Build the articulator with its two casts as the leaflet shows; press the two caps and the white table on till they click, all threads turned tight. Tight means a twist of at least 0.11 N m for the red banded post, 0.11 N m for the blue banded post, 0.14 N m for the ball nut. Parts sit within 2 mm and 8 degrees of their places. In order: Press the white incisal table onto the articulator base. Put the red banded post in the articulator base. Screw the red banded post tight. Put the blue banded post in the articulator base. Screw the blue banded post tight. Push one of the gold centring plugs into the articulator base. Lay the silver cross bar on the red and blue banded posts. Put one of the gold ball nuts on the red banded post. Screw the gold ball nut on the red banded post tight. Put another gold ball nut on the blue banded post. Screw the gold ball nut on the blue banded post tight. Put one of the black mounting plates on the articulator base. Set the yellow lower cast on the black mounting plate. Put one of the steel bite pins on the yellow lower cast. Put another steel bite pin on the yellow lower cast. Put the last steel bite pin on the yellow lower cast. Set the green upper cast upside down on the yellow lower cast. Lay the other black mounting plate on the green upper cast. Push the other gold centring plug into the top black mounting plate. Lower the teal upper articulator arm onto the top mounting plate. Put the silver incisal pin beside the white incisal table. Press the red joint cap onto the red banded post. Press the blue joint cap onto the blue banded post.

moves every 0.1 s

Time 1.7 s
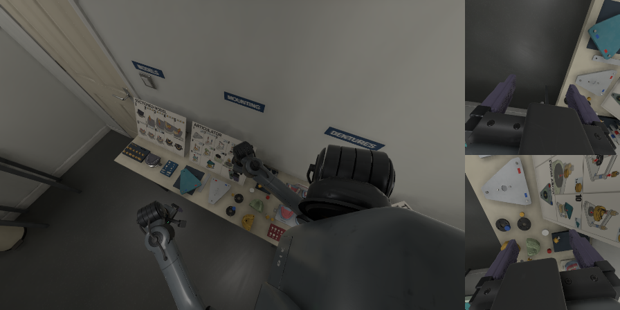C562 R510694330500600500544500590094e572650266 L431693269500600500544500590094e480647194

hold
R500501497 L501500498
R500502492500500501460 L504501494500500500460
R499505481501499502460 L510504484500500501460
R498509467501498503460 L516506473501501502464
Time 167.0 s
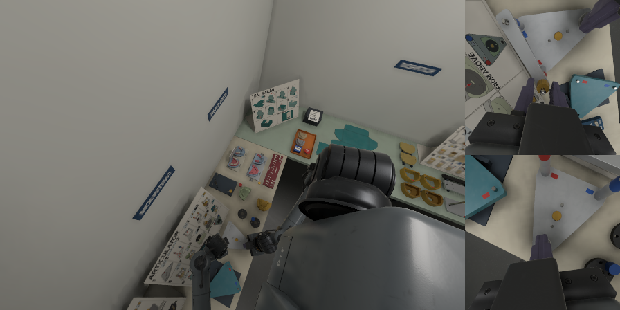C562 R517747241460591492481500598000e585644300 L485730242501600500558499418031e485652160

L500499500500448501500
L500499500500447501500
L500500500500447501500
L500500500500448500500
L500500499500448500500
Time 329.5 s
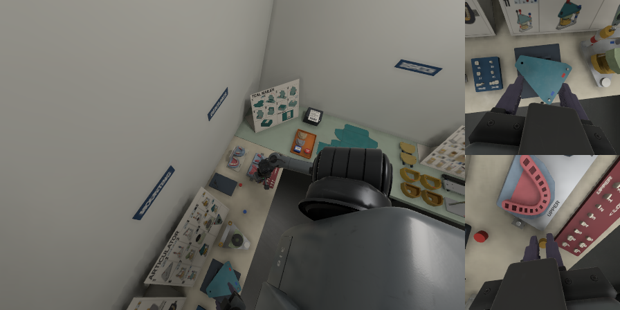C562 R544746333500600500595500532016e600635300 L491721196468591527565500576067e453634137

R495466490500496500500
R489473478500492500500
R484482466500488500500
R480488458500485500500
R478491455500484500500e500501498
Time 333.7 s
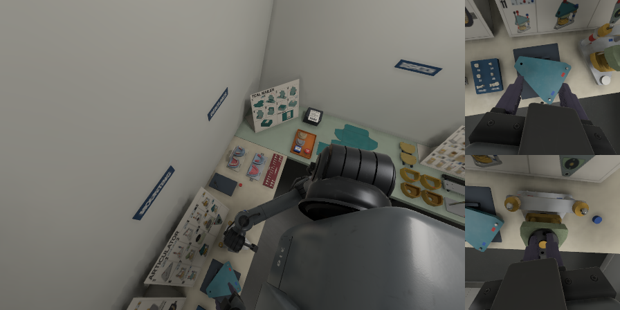C562 R503726248504600500518500598023e575649290 L491721196469591528569501572067e453633136

L499502500497521501460e497486476
L499504501496528501500e495482473
L499506501495533500460e496480472
L499507500495534500462e498481474
R500499500 L498507499496534500500e495483484
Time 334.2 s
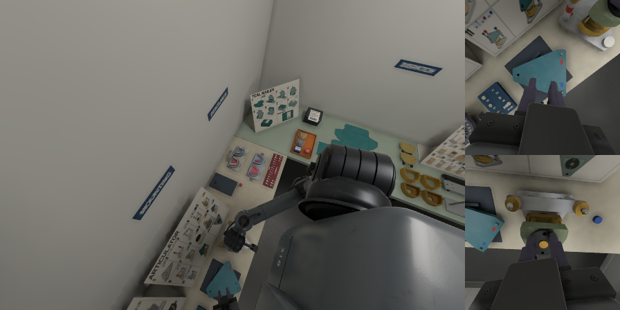C562 R503726248504600499518500598027e575649291 L490724196486593533597507523017e452625122

R501497500 L499507499496535500500
R500495499 L498507500495535501500
R500491496500503500500 L498507499495534501500
R501489491499507501473 L498507498495534501500e488494508
R501495479499514502500 L498507497495534501500e489497511
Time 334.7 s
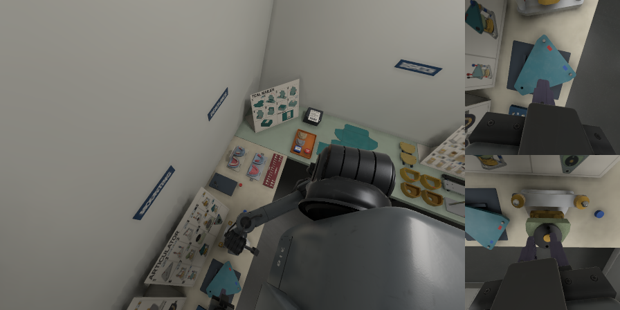C562 R504722244502600498526501597027e577649288 L489728196504596528590508457000e444619124

R502503468499521502500 L499507499495534501500
R502509460498526503500 L497507499495534501500
R502513456497529503500 L497507498496534502500
R503515456497530503500 L497507498499534503500
R503515456497530503500e472505494 L496507498501534504500e495501513
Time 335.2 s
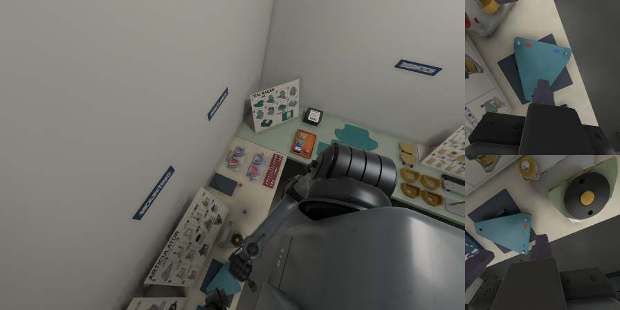C562 R505728221496600495571506570000e566651291 L488732195514598516544508411000e437618135

R503518462498526503500e475504489 L496507498501534504500e500504507
R502522470498521503500 L496507499501534504500e500504507
R502526480498513502500 L497508499502534504500e497502512
R500526491499506501500 L497507500503534504500e499503509
R500519497500502500500 L495507500502534505500e499503508
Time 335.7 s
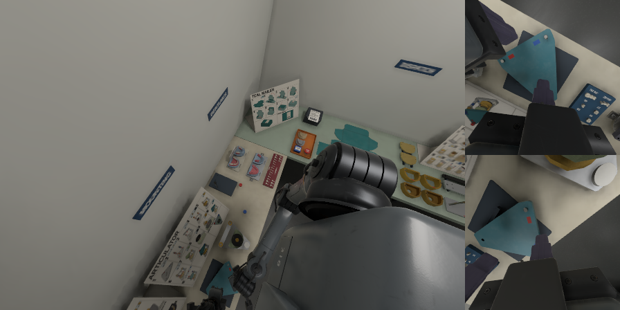C562 R506740210491599495587510548000e557653283 L486736194515598511486513402000e437619139

R501510499 L496507498502534505500e500504507
R500504500 L496507499502534505500e499502508
R499501500 L495507499502533504500e501503507
L494507499502533504500e500502506
L491506497502530504500e501502502
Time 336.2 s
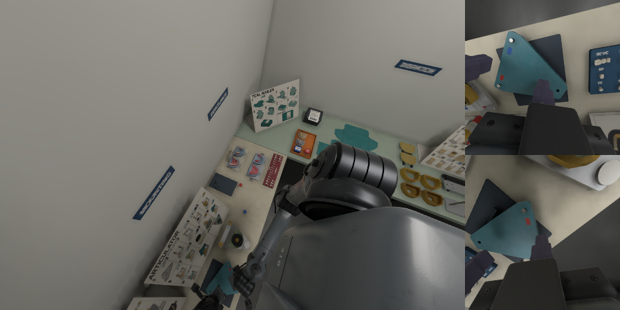C562 R506743209491599495587510548000e557653282 L483740193511599505424512436000e437621144

L482504494501523503500e497496497
R500500500 L472503490501515502500e494490494
L466503488501507501500e497490486
L468503488500502500500e500492483
L480503492
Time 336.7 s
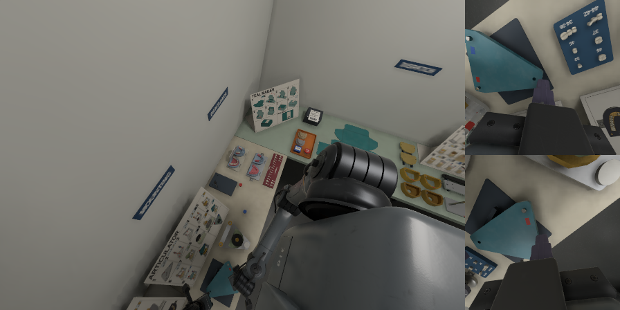C562 R506743209491599495587510548000e557653282 L467742188509599504413510452000e435617139

L490502497
hold
L498500500
hold
L500500500
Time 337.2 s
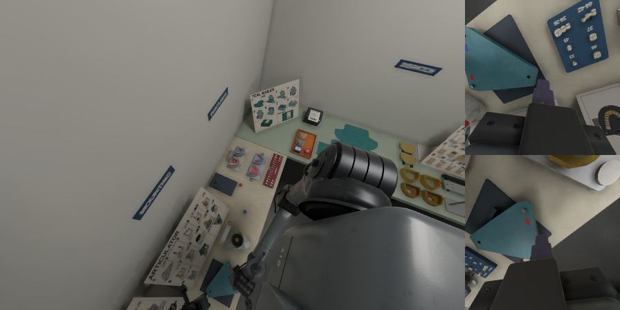C562 R506743209491599495587510548000e557653282 L466742187509599505413510452000e435617138

hold
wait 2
R500501500 L500501500
R500503500 L500503501
R500506500 L501507501500501500500
R500509500 L501509501
